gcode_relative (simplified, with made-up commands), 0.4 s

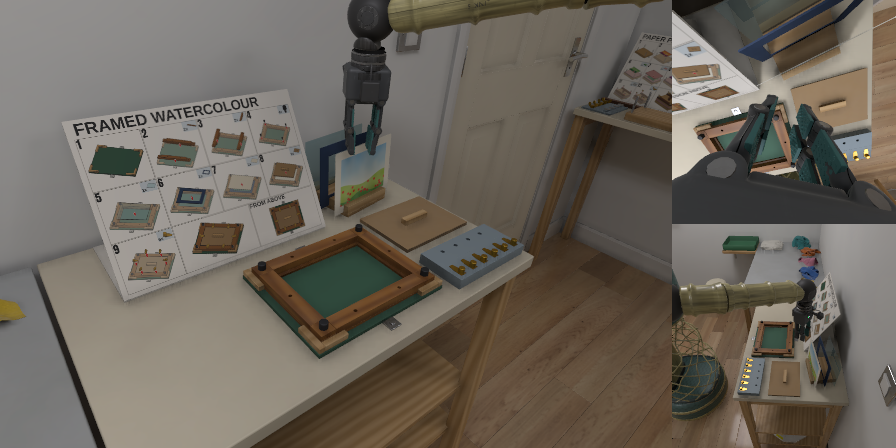R 883 -278 994, 0 0 -100, -57 -82 0, 28. Camera 289 323 1316, 63 -58 -52, -65 -76 5

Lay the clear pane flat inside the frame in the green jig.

G91 G1 X79.4 Y-40.0 Z24.7 A0.3 B-0.1 C-29.3 S28.3
